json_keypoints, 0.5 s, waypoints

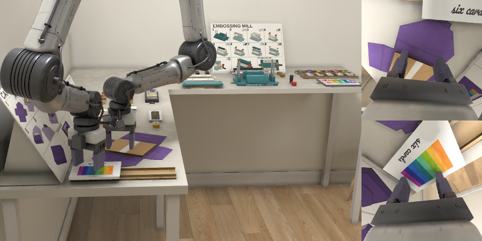R -49 -178 850, 0 0 -100, 100 -2 0, 60. L -46 -12 851, 0 0 -100, -93 -38 0, 60. Base. Camera 707 -1215 1384, -39 87 -31, 91 42 1
{"right": {"points": [-49.2, -177.9, 970.2, -89.2, -176.6, 850.2, -9.2, -178.4, 850.2]}, "left": {"points": [-45.6, -11.8, 971.1, -82.6, -26.9, 851.1, -8.6, 3.5, 851.1]}, "base": [0.0, 0.0, 0.000]}

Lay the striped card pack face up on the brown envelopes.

{"right": {"points": [-3.4, -221.6, 968.0, -39.4, -240.2, 848.2, 32.1, -204.2, 847.9]}, "left": {"points": [-76.1, -76.7, 968.4, -111.3, -95.6, 848.3, -40.9, -57.6, 848.4]}, "base": [-0.2, 0.2, 0.000]}
